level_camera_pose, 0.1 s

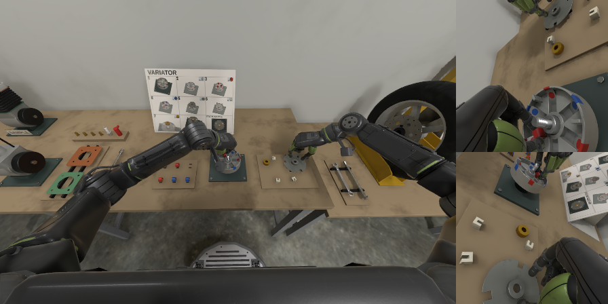R 294 520 387, -1 100 0, -95 -1 31, 19, tips 15 23 124, 15 71 125, 6 43 74, -10 40 66, -21 39 60. L -15 498 388, -14 96 23, -85 0 -52, 2, tips 15 -35 124, 16 -60 125, 6 -45 63, -10 -43 57, -22 -42 51. Base. Head -1 51. Camera 1353, 0 78 62, 100 0 0
R573630347499600500405499531019t500500500i500500500m500500500r500500500l500500500 L496625347486596523415500448002t500500500i500500500m500500500r500500500l500500500 B500500500 E500500

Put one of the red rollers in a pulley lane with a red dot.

Ri500499500r500499499 L496625347486596523415500448001t500501500i500499500m500500499r500501499l500501499
